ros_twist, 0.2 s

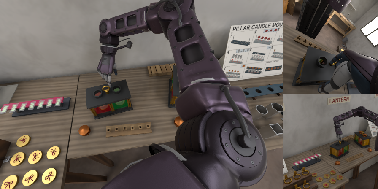R 479 -190 153, 0 0 -100, -60 80 0, 45, tips 13 -2 104, 13 74 106, 5 37 62, -9 34 56, -18 32 50. Base. Head -40 55. Camera 107 -50 579, 43 -36 -82, -64 -77 0

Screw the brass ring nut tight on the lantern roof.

twist: {linear: {x: -0.016, y: 0.014, z: 0.000}, angular: {x: 0.00, y: 0.00, z: 0.00}}
gripper: {position: 0.051}
thumb: {thumb_x: 0.000, thumb_y: 0.000, thumb_z: 0.000}
index: {index_x: -0.003, index_y: 0.012, index_z: -0.001}
middle: {middle_x: 0.000, middle_y: 0.000, middle_z: 0.000}
ring: {ring_x: 0.000, ring_y: 0.000, ring_z: 0.000}
little: {little_x: 0.000, little_y: 0.000, little_z: 0.000}
cmd_vel: {linear: {x: 0.000, y: 0.000}, angular: {z: 0.00}}
head: {pan: 0.00, tilt: 0.00}
